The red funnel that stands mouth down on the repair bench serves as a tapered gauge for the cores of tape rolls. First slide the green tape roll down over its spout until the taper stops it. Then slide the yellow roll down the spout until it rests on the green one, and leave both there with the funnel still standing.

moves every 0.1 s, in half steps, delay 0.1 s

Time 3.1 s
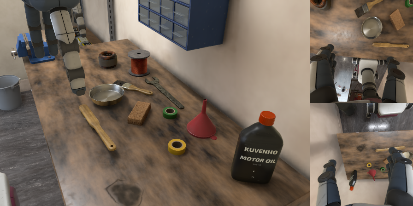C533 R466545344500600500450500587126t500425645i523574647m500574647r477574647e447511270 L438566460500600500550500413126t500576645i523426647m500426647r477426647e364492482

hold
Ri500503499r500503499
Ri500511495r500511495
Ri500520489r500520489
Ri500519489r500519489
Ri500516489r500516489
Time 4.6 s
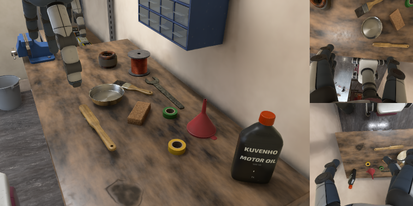C533 R464545350503600502451500587106t500436645i523602629m500560647r477602629e449507275 L438566459500600500550500413126t500576645i523426647m500426647r477426647e364492482

R524544589504502493500t500506500m500489500
R529554592507502492500t500507500m500488500
R534558591508502491500t500507500m500488500
R538560588508502491500t500508500m500495500
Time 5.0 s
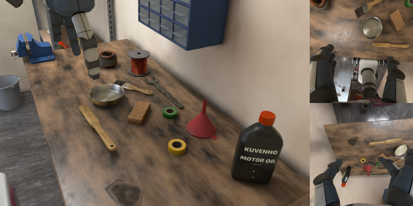C533 R469553366507600504452500588088t500443645i523602629m500548647r477602629e453504286 L438566459500600500550500413126t500576645i523426647m500426647r477426647e364492482

R539562586506502490500t500509500m500495500e532508571
R540564585507502488500t500509500
R541564583509502489500t500509500
R542566581509502489500t500501500m500494500
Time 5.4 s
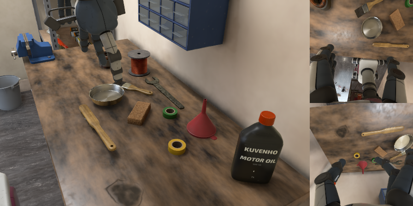C533 R478568387515599508453500589070t500453645i523602629m500540647r477602629e461505306 L438566460500600500550500413126t500576645i523426647m500426647r477426647e364492482

R543568580509502489500t500508499i500497503m500482497r500497503
R544568578506500490500t500503500i500501500m500501500r500501500
R545568576506502490500t500503499m500501500
R547570577507502488500t500501500m500509501
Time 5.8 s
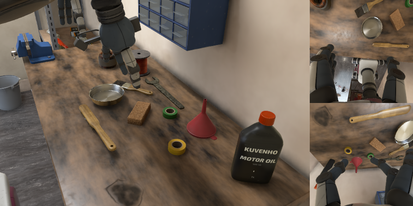C533 R487582404521597512454499589057t500458645i523602629m500533646r477602629e465511322 L438566459500600500550500413126t500576645i523426647m500426647r477426647e364492482

R548570575509502489500
R550572572508502491500
R552574569506502490500
R551576566505502491500m500501500
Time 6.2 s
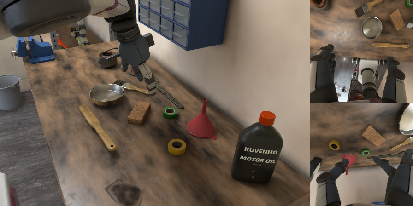C533 R497597420528595515456498590062t500459645i523601630m500539646r477601630e467521338 L438566459500600500550500413126t500576645i523426647m500426647r477426647e364492482

R554576562505500491500i500502498r500502498
R552570550505500491500
R548560533
R537546515
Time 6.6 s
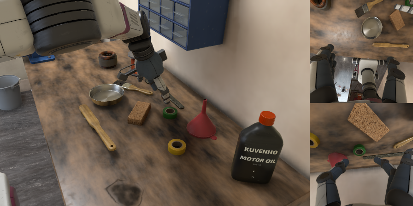C533 R508613432532593518457498590062t500459645i523601631m500539646r477601631e466534351 L438566460500600500550500413126t500576645i523426647m500426647r477426647e364492482

R526530504502500497500
R514516499
hold
hold
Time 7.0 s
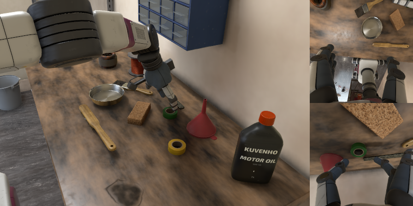C533 R513618433533592519456498590063t500459645i523601631m500539646r477601631e465537353 L438566460500600500550500413126t500576645i523426647m500426647r477426647e364492482

hold
hold
R502510497
R504522498
R504536498
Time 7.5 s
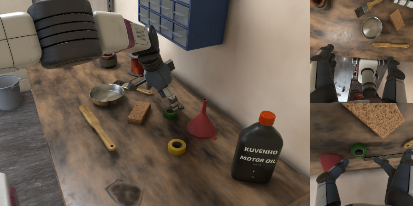C533 R513620433534592518457498590063t500459645i523601631m500539646r477601631e466539353 L438566460500600500550500413126t500576645i523426647m500426647r477426647e364492482

R500540500t500504500i500502498m500496500r500502498
R500532500t500505500m500495500
R500520500t500505500m500495500
R500510500t500505500i500502498m500495500r500502498
